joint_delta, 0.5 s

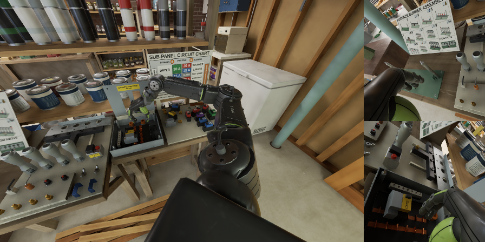R joints 64 80 -57 100 93 -60 -10, 484 -396 955, 2 1 -100, 89 45 2, 46, tips 15 16 124, 24 77 125, 6 77 125, -10 40 65, -22 40 57. L joints 102 30 -68 85 67 -96 49, 573 137 1146, 0 0 -100, -100 0 0, 96, tips 15 12 123, 21 -106 124, 4 -106 125, -13 -107 122, -28 -104 102. Torso joints 377. Base. Head -61 40. Camera 64 -76 1355, 37 -67 -64, -88 -48 0

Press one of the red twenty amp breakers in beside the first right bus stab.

R470720431577368589858501t500500500i500500500m500500500r500500501l500500502 L500499500496500501497500 B500500500
